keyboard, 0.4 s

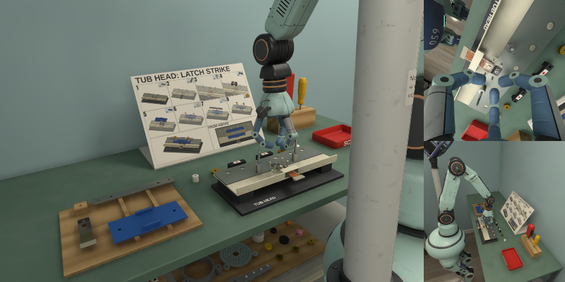R 159 322 703, 6 99 -11, -47 12 87, 22, tips 0 -25 133, 14 8 133, -14 8 133. Base. Camera 422, -2 39 92, 100 4 0

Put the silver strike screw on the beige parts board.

> f19 s1 x7 thumb 0 7 -1 index -1 -1 -1 middle 2 -2 -1
